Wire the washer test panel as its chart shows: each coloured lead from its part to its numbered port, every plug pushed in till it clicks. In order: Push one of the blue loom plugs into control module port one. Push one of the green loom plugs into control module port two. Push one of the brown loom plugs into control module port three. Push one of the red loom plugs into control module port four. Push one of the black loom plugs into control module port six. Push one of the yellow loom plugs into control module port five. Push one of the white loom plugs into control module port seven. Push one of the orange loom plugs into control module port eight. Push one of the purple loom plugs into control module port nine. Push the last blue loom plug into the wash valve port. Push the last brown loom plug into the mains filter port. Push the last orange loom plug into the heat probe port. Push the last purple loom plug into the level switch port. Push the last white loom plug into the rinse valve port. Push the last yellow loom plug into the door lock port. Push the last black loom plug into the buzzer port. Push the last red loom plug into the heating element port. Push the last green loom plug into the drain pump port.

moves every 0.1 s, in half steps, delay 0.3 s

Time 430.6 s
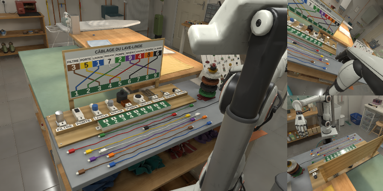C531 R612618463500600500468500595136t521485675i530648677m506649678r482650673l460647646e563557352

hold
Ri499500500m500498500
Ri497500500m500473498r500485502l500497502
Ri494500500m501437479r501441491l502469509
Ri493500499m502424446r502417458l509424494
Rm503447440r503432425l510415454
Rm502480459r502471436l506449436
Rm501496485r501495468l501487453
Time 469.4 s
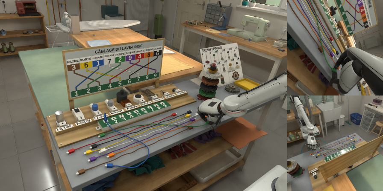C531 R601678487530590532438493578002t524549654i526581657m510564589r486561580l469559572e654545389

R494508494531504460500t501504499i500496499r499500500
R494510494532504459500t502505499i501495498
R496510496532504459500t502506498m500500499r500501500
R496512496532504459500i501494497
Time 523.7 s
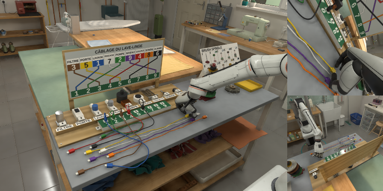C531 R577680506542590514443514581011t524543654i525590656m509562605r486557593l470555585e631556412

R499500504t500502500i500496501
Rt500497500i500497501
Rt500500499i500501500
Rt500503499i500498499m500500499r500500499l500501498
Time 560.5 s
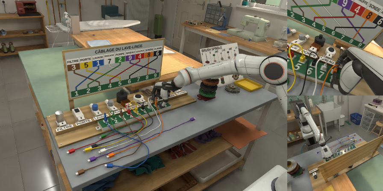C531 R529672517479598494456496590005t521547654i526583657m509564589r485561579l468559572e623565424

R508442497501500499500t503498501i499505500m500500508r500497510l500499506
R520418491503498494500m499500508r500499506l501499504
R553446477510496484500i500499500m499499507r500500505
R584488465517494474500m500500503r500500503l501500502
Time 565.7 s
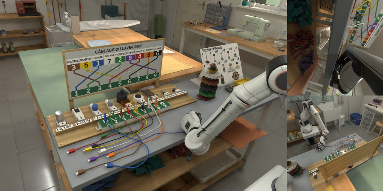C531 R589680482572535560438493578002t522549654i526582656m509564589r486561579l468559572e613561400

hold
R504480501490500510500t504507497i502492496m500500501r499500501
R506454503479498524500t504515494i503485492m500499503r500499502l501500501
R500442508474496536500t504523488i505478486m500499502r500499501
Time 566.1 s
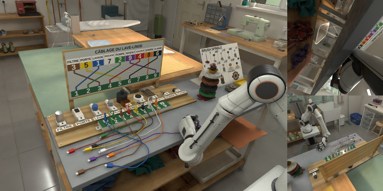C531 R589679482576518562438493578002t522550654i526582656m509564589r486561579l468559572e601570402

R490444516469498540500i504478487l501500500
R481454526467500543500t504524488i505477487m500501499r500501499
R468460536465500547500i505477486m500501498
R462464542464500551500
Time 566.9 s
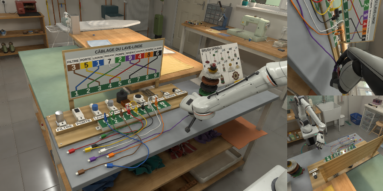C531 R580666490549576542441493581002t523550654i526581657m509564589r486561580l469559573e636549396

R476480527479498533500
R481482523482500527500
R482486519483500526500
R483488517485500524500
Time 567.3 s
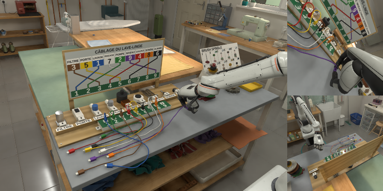C531 R570661497522595523443493582002t523550654i526581657m509564589r486561580l469559573e644548396

R485488519485500521500
R485490519485500521500
R483492517485500521500
R482492519485500521500
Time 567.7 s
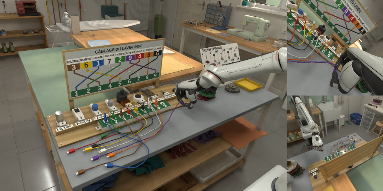C531 R565658500505599511445493583002t523550654i526581657m509564589r486561580l469559573e645548399

R476492527485500521500
R467494537483500523500
R460502544488500519500
R458512549493500510500
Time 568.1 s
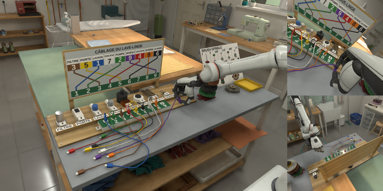C531 R560656505489599500446494584002t523550654i526581657m509564589r486561580l469559573e644549403

R458518549497500506500
R461520549
R472514534
R490506510
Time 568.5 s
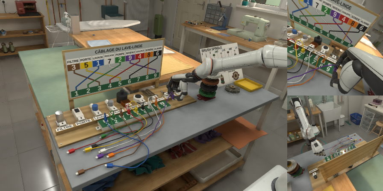C531 R551657515480598492447495584002t523550654i526581657m509564589r486561580l469559573e639554414

R500500497501500501500
Rt503522489i504479487r499500498l500501499
Rt502518491i503483490m500501498r499501497l500501498
Rt502513494i502487493m500501497l500501498
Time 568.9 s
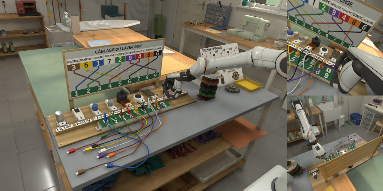C531 R546659522479597492447495584002t523550654i526581657m509564589r486561580l469559573e634559421

Rt502511495i502488494m500500499
Rl501500500
Rm500499502r500500501l501499501
R493506502499502501500
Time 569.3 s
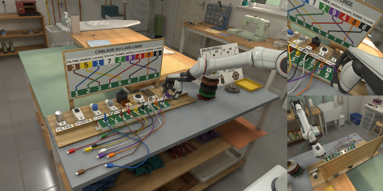C531 R546660521479597493447495584002t522550654i526581657m509565587r485562578l468560571e634559421

R482518504496508504500
R473528507493510507500
R472530506493512507500
R479524505496510504500t503512495i503487493
R489518503497506503500t503514494i503485492l501500501
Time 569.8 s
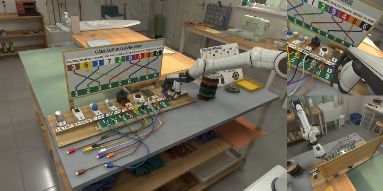C531 R544662522477597492449495586001t522550654i526581657m509564589r486562579l468559571e632560422

R496512504
R500510503t502511496i502489494
R500508500t502511495
R501508499
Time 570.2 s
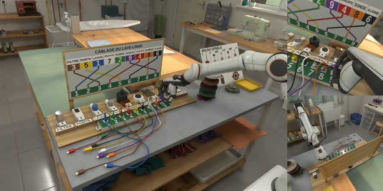C531 R539668523473596489455498589001t522550654i526581657m509564589r486562579l468559572e629563426

R501510499
R501512499t503513495i502486493
R501512496t503516493i502484491
R501512496t504518492i503482490
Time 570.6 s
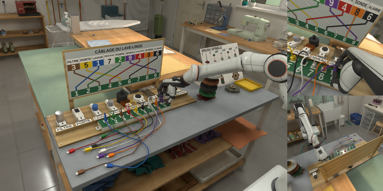C531 R538670524473596489455497589001t522550654i527581657m509564589r486562579l469559572e628564427

Rt504521490i504480488
Rt504523489i503478486
Rt503524489
Ri503477486
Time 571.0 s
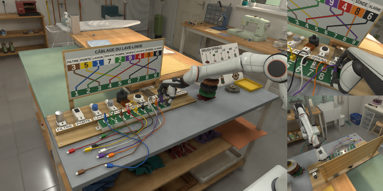C531 R538670524472596490455497589002t522550654i526581656m509564589r486562579l469559572e628565427

hold
R504508499499500501500
R506506500493504504500
R506510500492504506500
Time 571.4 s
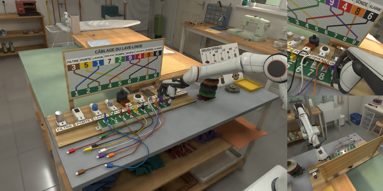C531 R538670523472596489455497589001t521550654i526581657m509564589r486562579l469559572e628565427

R504514499
R506518497
R504524496
R503528497
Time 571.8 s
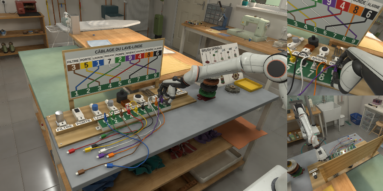C531 R538670524469594487457499590001t521550654i526581657m509564589r486562579l469559572e628565428

R503526497
R503526497t506524488
hold
hold
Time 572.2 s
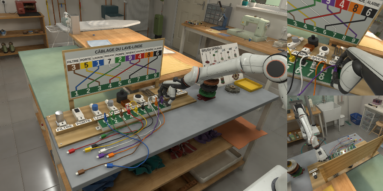C531 R538672524469594487457498590001t521550654i526581657m509564589r486562579l469559572e628565428

hold
R503510497t503513495i502488494
R501496499t499500500i500499500l500500501
R501492501t500499500i500501500l500500501
R501490501t500498500i500502500l501500500
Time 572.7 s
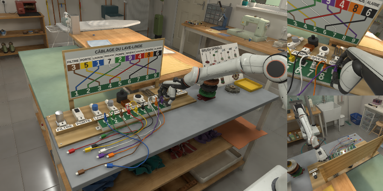C531 R538672524469594487457498590002t522549653i526580656m509564589r486562579l469559572e628565428

R501488499t501499499i500502499l501500500
R501486499t501498499i500503500
R501484499t501494500i499508500m500499506r500498505l501498503
R501474499t502494501m500499508l500498504
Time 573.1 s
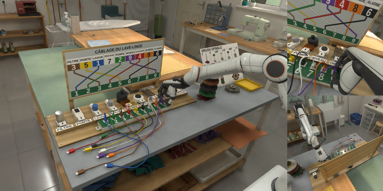C531 R538671524469594486457499590005t521546654i526582657m509564589r486562579l468559573e628565428

R504442496500504500500t502498501m500499508r500497509l501497508
R506420491499510499500i500502500m500500509r500500506l501499505
R507442484497520497500t500495500i499507500m500499508r500501505
R508480480496528496500t499489503i498512501r500500503l501500502
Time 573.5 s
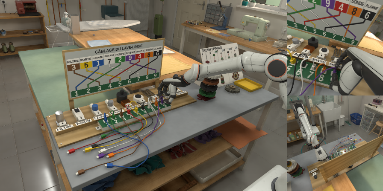C531 R538668524469594486457499590013t522541654i525589656m509563594r486560583l469558575e629564427

R510500476496532496500t497486512i497515511m500500503l500500502
R510500476496534496500t498486519i498515520r500499502l500500502
R508502474496534496500t499490516r500499502l501500502
R508502474496536496500i500503507l501500502
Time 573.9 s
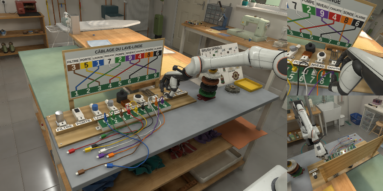C531 R539656522468594488467501595019t523538654i524595656m509562603r486560590l469556580e631559420

R508504472496538496500r500499502l501499502
R511504466494548494500t500496501
R514504460494556494500t501500500
R514506457493560496500
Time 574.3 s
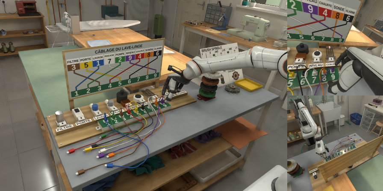C531 R540656516467594494496505600045t521521675i522612676m509562605r486558593l470556584e631557414

R514506455491560497500t500502500
R512506456490560499500
R512508456490560499500
R512508456489560500500
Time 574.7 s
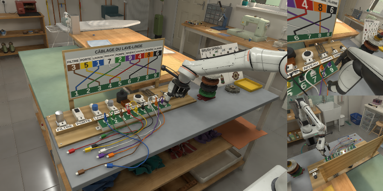C531 R543657509468595501530509595046t522520676i522612677m509562605r486557594l470555585e628556410

R512508462492554500500
R507504476493532499500
R503504491496510499500
hold
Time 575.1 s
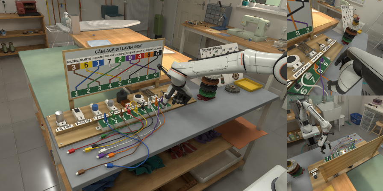C531 R545658500470595511573516567045t521521676i522612677m509562605r486557594l470555585e622558409

hold
B500501500
B500506500
R503498497 B501515500
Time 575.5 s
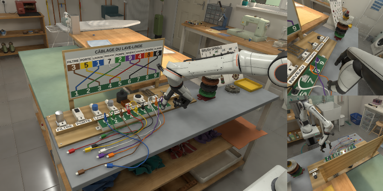C531 R546659497472595513582517555045t521521676i522612677m509562605r486557594l470555585e620560409

B502525500
B503534500
B503543500
B503550500
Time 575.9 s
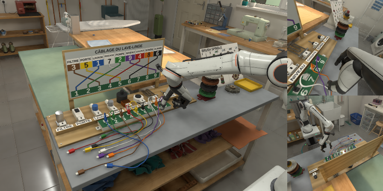C531 R544659495471595512582517555045t521521676i522612677m509562605r486557594l470555585e617560408

B504556500
B505560500
B505565500
B504566500
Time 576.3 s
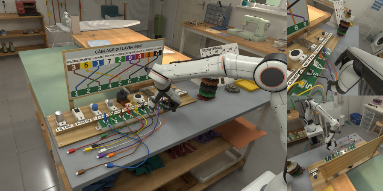C531 R530659488472595512582517555045t521521676i522612677m509562605r486557594l470555585e601560399

B505567500
B505565500
B505563500
R503498500 B504559500
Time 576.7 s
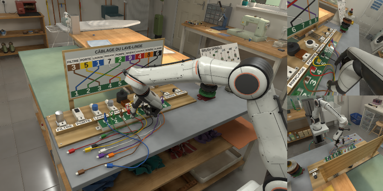C531 R507659474472595512582517555045t521521676i522612677m509562605r486557594l470555585e577560384

B504553500
B503546500
B503539500
B502529500
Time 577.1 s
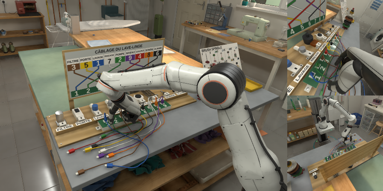C531 R479659458472595513582517555045t521521676i522612677m509562605r486557594l470555585e553560370

B501520500
B500510500
hold
hold
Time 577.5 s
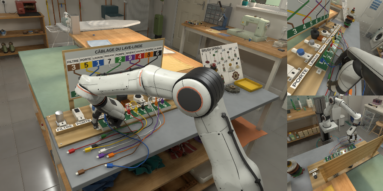C531 R464659449472595513582517555045t521521676i522612677m509562605r486557594l470555585e538560362

hold
hold
R496536501
R493570504
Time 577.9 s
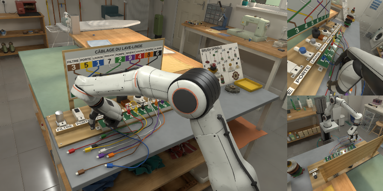C531 R462659448472595513582517555045t521521676i522612677m509562605r486557594l470555585e536560360

R494572503
R494546497
R486522486
R476508479
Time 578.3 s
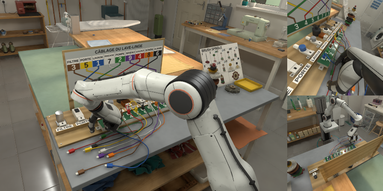C531 R461667448472595512582517555045t521521676i522612677m509562605r486557594l470555585e533562362

R464500474
R456500468
R450500465
R450498465
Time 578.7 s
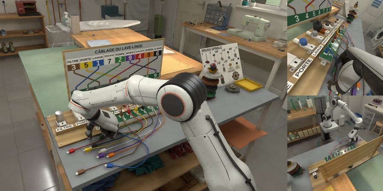C531 R457674446472595513582517555045t521521676i522612677m509562605r486557594l470555585e529565363

R450500465
R450498465
R447500465
R451500467
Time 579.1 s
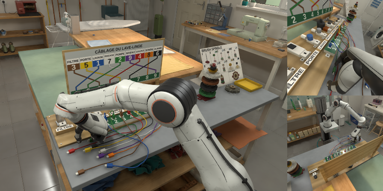C531 R447674439472595513582516555045t521521676i521612677m509562605r486557594l470555585e523568361

R471500481
R493498493
Ri499498499
hold
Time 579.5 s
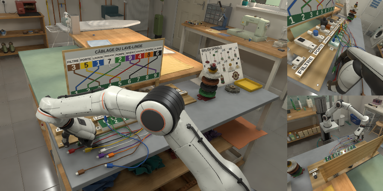C531 R436674432473595513582516555045t521521676i521613677m509562605r486557594l470555585e517573359

hold
R503498500499500501500i500499500
R503496500t500500499i501498496
R506476500499502501500t500504494i501493487
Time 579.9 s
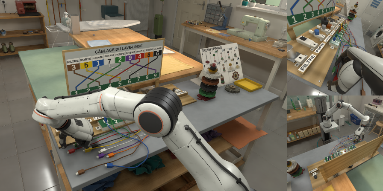C531 R434674430472595513582517555045t522521676i521612676m509562605r486557594l470555585e516574359

R510452501499506501500t501509486i503489482
R523454494496522499500t501510481i502490487
R535478481490542496500t501505487i502490494
R539492474487554496500t501506493
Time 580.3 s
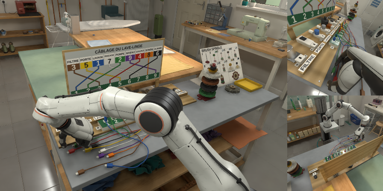C531 R434674430472595512582517555043t522521675i521609673m509562605r486557594l470555585e517573359

R543496473484560496500t501510498i501495500
R545498474483560495500i500497500
R545498474483560495500
R545498474484558499500t500498499i501495499m500500499r500500499l500500499
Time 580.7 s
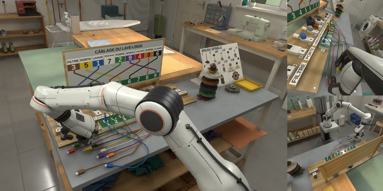C531 R439666428475596514592519534025t523532656i524595657m509562605r486557594l470555585e517574360

R545498474484560502500t500497500i500499500m499500500r500499500l500501500
R548498474483562503500t500502500
R546496472483560506500t501506498i501496498m500500499r500500498l501500499
R548496474485560507500t501503500i500501500m500500501r500501500l501500500
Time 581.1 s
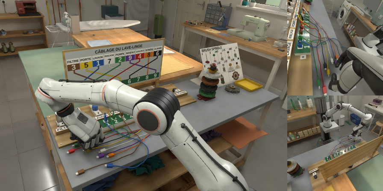C531 R450665421484598512597518483014t524541655i525590656m509562605r486557594l470555585e516577365

R548496474485558507500m500500501
R548502474483558512500t500499501r500500501l500500501
R546510475483554517500
R548522477482552524500
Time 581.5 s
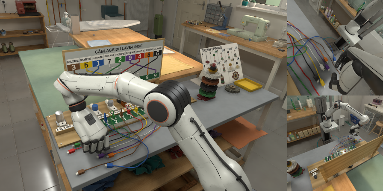C531 R458665416485598509581518445010t525543653i525588655m509562604r486557593l470556584e523572368

R548530477483552531500
R548534477485550533500
R546536475486550534500
R532524484490534524500
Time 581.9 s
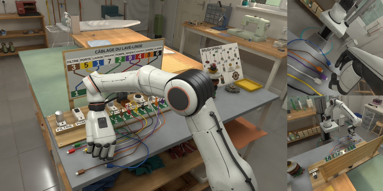C531 R468668410475597507544517412012t525543654i525590656m509562606r486557594l470556585e537562368

hold
hold
hold
R499514499499502501500
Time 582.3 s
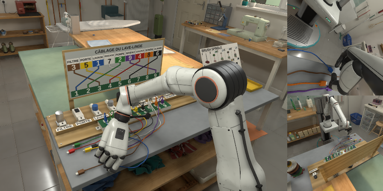C531 R476674406458590510508515401012t525543654i525591656m509562606r486557594l470556585e551555363

R494526497499504501500
R496528496500504500500
R499518499t500504500i500497500
R501512499t500506500i500495500
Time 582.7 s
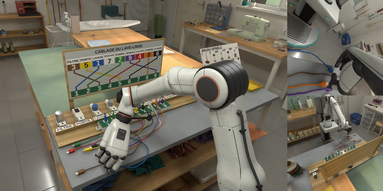C531 R475675406457590510507514401012t525543654i525591656m509562606r486557594l470556585e551555364

R503506500i500495500
Ri501495500
Rt500502500i501495500
hold
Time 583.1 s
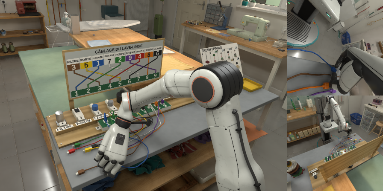C531 R474680406457590510505514401007t525546654i525588656m509562606r486557594l470556585e549556366

Rt500503500i500499500
Rt500500499i500499499m500500499r500500499l500500499
Rt500502498i500496498m500500496r500501496l500500497
Rt501504497i501494497m500499495r500500496l501500496
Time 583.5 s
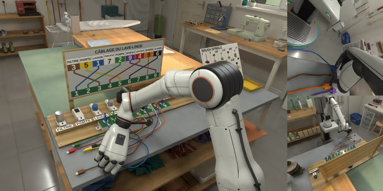C531 R475680406457590510505514401002t525549655i526584656m509562605r486557594l470556585e549556366

Ri501495498m500500495r500500496l501501496
Rt500505498i501495498m500500495r500500496l501501496
Ri501495499m500500496r500500496l501501497
R503498500500498500500m500500496r500501496l501501497
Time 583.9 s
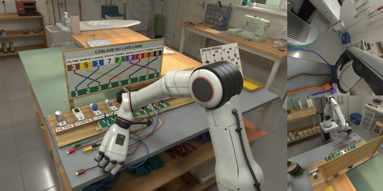C531 R475680406457590510505514401001t525550654i526583655m509562602r486557591l470556582e549556366

R506486500500490500500t500505498m500500496r500501496l500501497
R510476501500478500500t501506498i501494498m500500496r499501496l500501497
R517478503499462499500i500495498m500500496r499501496l500501497
R523490503497448497500i501494497m500501497l500501497
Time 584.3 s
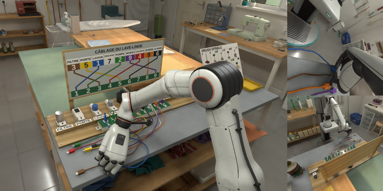C531 R475680406457590510505514401001t525550654i526582656m509562596r486557586l470557578e549556366

R525494502497440497500t500506498m500501497r500502498l500501498
R525496502496438496500m500502498
R525496502496440496500r500502499
R524496504499442496500
